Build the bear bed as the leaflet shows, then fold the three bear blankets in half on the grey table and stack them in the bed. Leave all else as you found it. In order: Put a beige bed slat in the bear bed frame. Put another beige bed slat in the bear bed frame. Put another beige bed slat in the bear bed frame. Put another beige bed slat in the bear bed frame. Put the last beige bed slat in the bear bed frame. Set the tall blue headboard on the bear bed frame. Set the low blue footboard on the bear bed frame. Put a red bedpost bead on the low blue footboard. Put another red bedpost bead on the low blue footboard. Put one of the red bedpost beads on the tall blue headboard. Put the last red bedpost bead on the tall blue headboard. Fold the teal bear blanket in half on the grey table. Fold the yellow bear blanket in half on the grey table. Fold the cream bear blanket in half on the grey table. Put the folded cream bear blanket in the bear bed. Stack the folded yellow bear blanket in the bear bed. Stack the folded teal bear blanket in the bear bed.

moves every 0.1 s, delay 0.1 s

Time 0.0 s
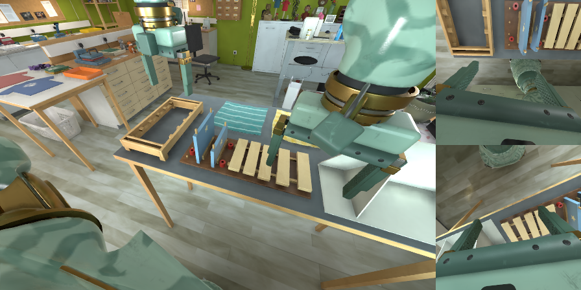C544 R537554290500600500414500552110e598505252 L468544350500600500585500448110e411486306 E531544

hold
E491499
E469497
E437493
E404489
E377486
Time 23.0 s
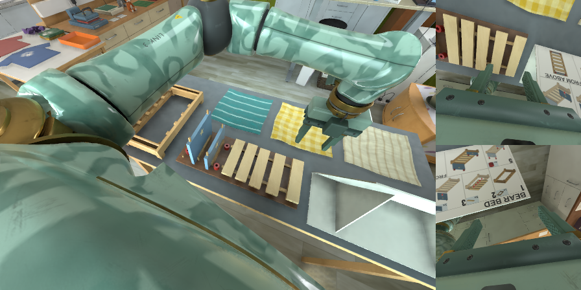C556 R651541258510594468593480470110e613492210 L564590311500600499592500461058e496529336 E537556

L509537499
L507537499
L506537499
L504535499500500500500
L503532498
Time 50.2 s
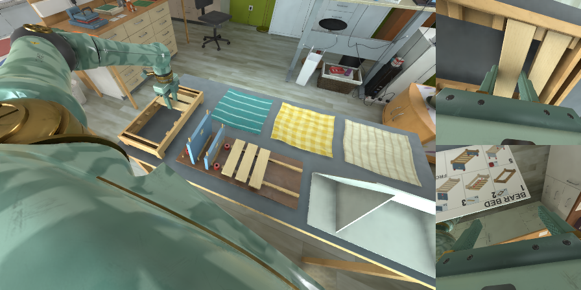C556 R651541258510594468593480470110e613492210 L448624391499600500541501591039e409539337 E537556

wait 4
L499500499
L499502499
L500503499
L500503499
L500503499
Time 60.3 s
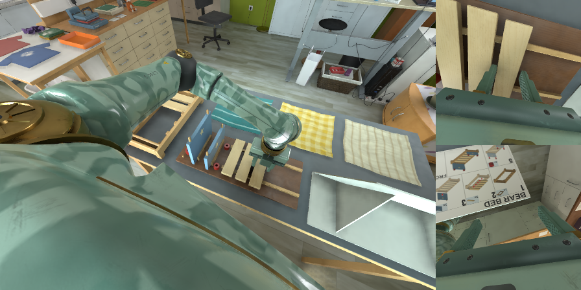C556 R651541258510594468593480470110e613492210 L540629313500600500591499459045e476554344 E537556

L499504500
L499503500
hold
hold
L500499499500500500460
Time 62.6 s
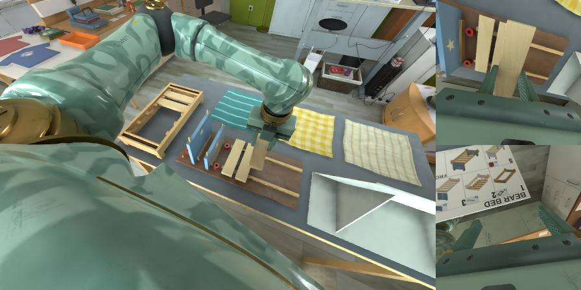C556 R651541258510594468593480470110e613492210 L532598319501600501593500464039e466532348 E537556

L468473522500486500500
L466482523499484501500e457492501
L465489524499483501500
L466494525500483501500
L466495524500483500500
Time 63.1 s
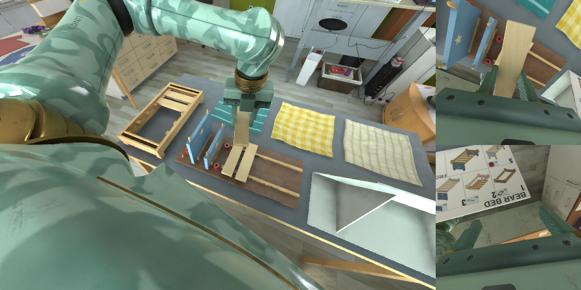C556 R651541257510594468593480470110e613492210 L514585331501600500600499492039e441523348 E537556

L465496524500483500500
L465496524500483501500
L466497523500483501500
L467498522500483501500
L466499522500483500500
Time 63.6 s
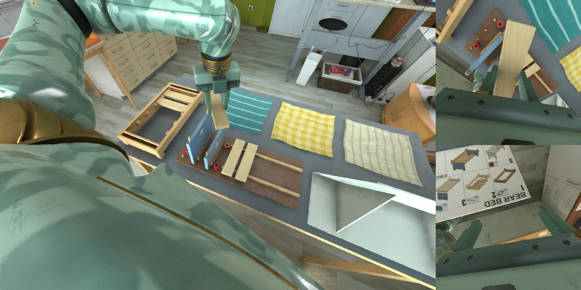C556 R651541257510594468593480470110e613492210 L497583343500600500598500521039e424525344 E537556

L466499522501483500500
L466500521501483501500
L466501521500483501500
L466502521500483500500
L466502520500483500500
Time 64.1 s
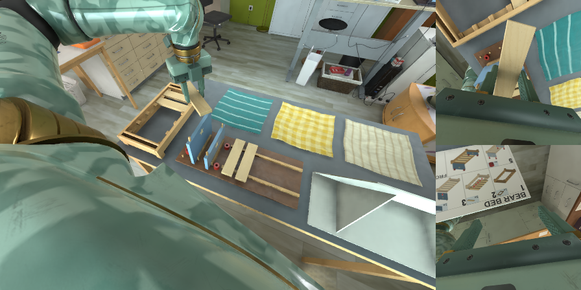C556 R651541257510594468593480470110e613492210 L477583356500600500585500553039e406529334 E537556

L466502520500483500500
L466502520500484501500
L466503520500483501500
L466504520501483500500
L466508520501483500500
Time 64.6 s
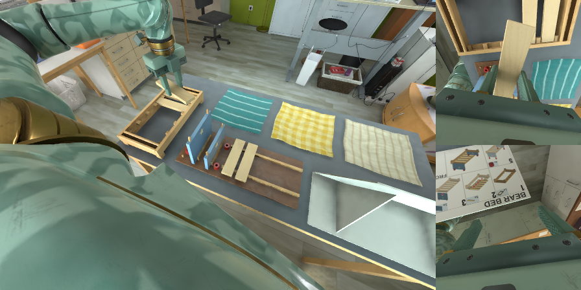C556 R651541257510594468593480470110e613492210 L461584366500600500566500575039e398533328 E537556

L466514520500484500500
L470525518500486501500
L477535514500489501500
L485542508501494500500
L492544504501498500500
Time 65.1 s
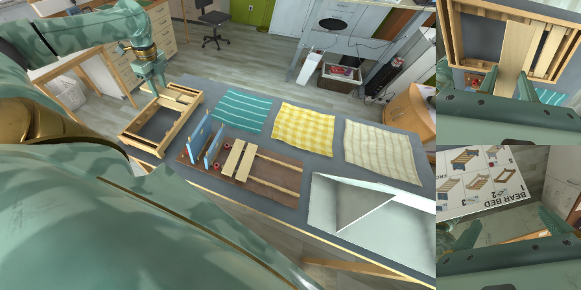C556 R651541257510594468593480470110e613492210 L445595376500600499543501590039e394536324 E537556

L496541502
L498535501
L499526500
L499516500501500500500
hold
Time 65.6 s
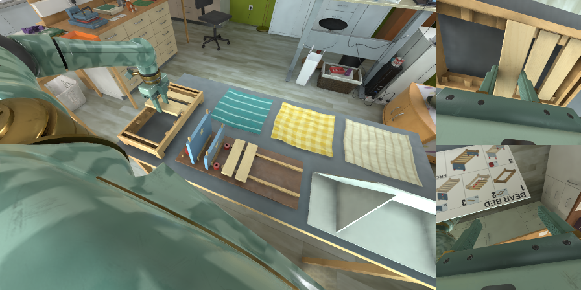C556 R651541257510594468593480470110e613492210 L442616377500600500541500591039e396537326 E537556

L500501499
hold
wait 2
L500500500
L500502500
L499503499
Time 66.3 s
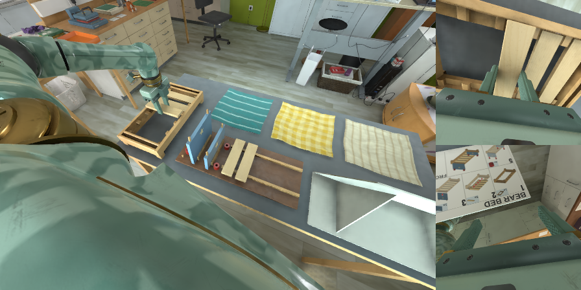C556 R651541257510594468593480470110e613492210 L442618378500600500541500591039e396538326 E537556

L499504499
L499505499
L500505500
L500505500
L500505500e502498503
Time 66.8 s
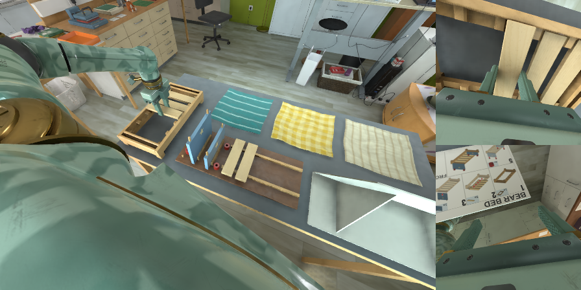C556 R651541257510594468593480470110e613492210 L442620377500600500541500591039e396538327 E537556

L500505500e503497503
L500504500
L500505499
L500505499
L499504500
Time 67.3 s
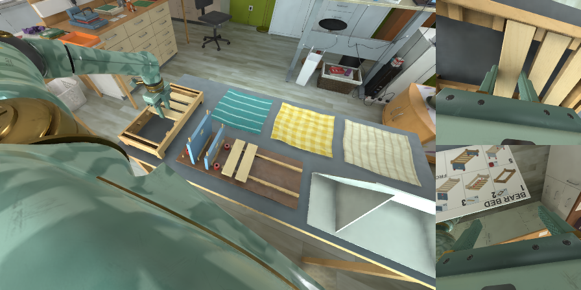C556 R651541258510594468593480470110e613492210 L442624378500600500541500591039e398538328 E537556

L499504500
L500504500
L500503499
L500500500
hold
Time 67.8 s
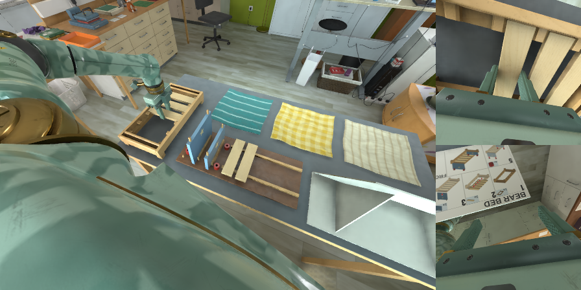C556 R651541258510594468593480470110e613492211 L442626378500600500541500591039e398538328 E537556

hold
hold
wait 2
L500500499500500500510
L500500499500500500506
hold
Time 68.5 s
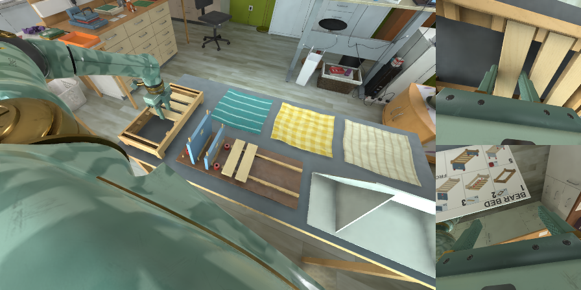C556 R651541258510594468593480470110e613492210 L442626378500600500541500591049e398538328 E537556

hold
L500499500
L500497500
L500494500
L500490500
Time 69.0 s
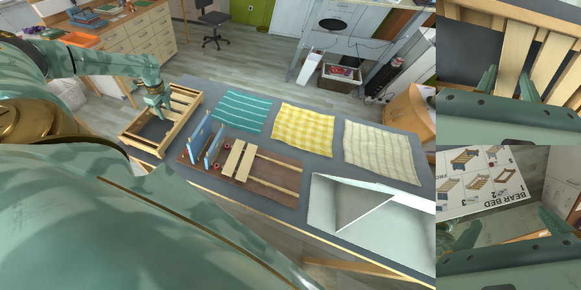C556 R651541258510594468593480470110e613492210 L442625378500600500541500591045e398538328 E537556

L500485499
L500479499
L500478499
L499487499
hold
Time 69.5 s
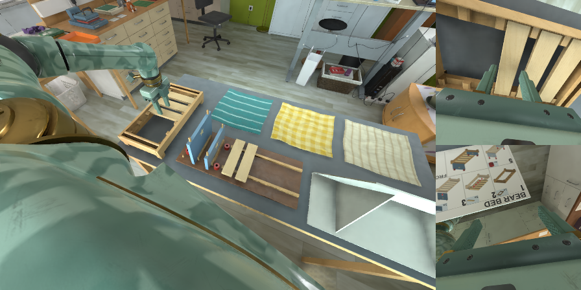C556 R651541258510594468593480470110e613492210 L442617378500600501541499591045e396538326 E537556

hold
hold
hold
L501494499500501500500
L503488499
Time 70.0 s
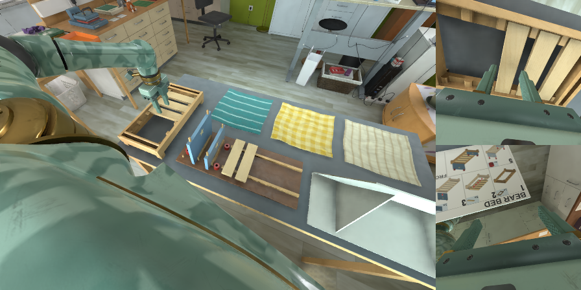C556 R651541258510594468593480470110e613492210 L442616377500600500541500591045e395537325 E537556

L506478498500502500500
L508469497499503500500
L511461495499504500500
L514458493500505500500
L521460489500509500500
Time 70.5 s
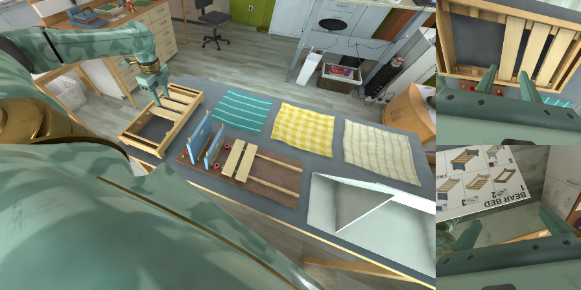C556 R651541258510594468593480470110e613492210 L445602376500600500545500589045e395536325 E537556

L527466485499513500500
L530476483499516500500
L531485482500517500500
L531491481500517500500
L530495481499517500500
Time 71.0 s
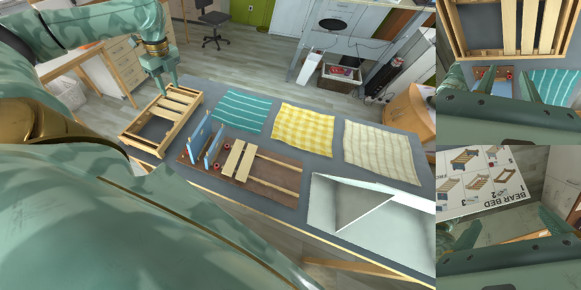C556 R651541258510594468593480470110e613492210 L459587369500600500565500576045e398534328 E537556

Re500500500 L530497481499517500500e515492512
L530497481500517500500
L530496481500517500500
L530497481500517500500
L530498481500517499500
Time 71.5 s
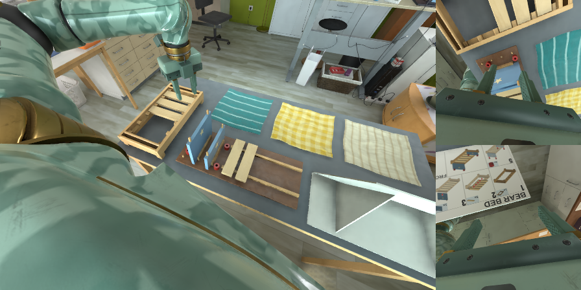C556 R651541258510594468593480470110e613492210 L477584357499600500587501548045e409530337 E537556

L531498481499517499500
L531498480499517500500
L531499478500517500500
L531500477500517499500
L532500477500517499500
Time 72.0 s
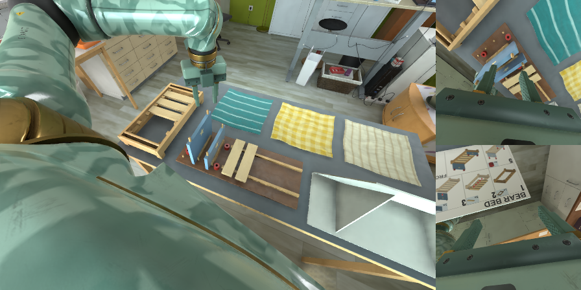C556 R651541258510594468593480470110e613492210 L492584348499600500598501521045e420527342 E537556

L533501476500517499500
L533502474500517500500
L533502473500517500500
L534502472500517499500
L534505472499517499500
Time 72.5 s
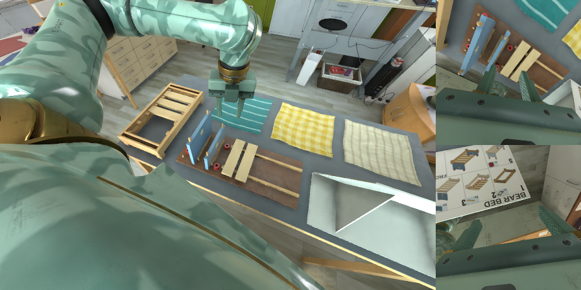C556 R651541258510594468593480470110e613492210 L512585333499600500599501486045e443525349 E537556

L533509472500517500500
L529519476500515500500
L523530480500512499500
L513540488500507499500
L505546496
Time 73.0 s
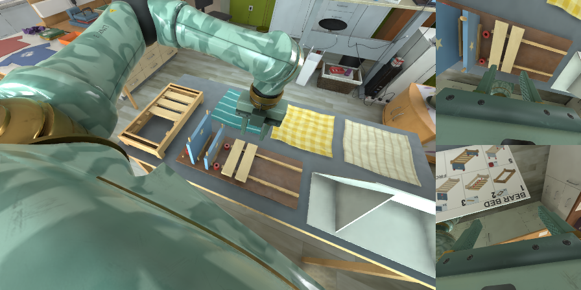C556 R651541258510594468593480470110e613492210 L527595320499600500591501460045e462533349 E537556

L500549500
L498548501
L498543501
L498537501
L498527500
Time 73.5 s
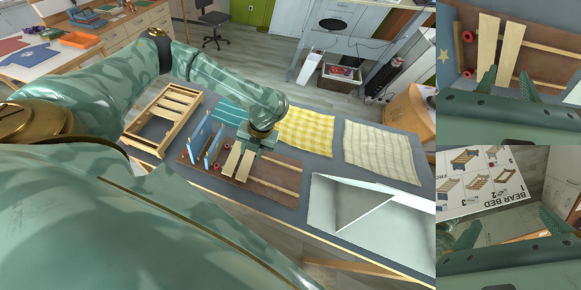C556 R651541258510594468593480470110e613492210 L528618319500600500591500459045e463546348 E537556

L499516500
L499507500
hold
hold
hold
